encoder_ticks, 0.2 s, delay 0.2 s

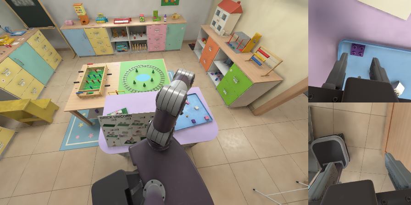R joints 43 18 28 102 0 31 -43, 322 -432 1031, 0 0 -100, 0 -100 0, 94. L joints 37 26 65 99 -9 -9 140, 233 313 844, 0 -3 -100, 19 98 -3, 45. Torso joints 812. Base. Head 65 56. Camera -28 65 1676, 24 51 -83, 91 -42 0
2537,2256,2371,3214,2048,2400,1559,94,2473,2344,2786,3176,1951,1941,3643,45,812,0,0,2048,2787,2684

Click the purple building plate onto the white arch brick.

2537,2256,2370,3214,2048,2400,1559,94,2443,2360,2819,3140,2053,1928,3575,45,811,0,0,2048,2787,2684
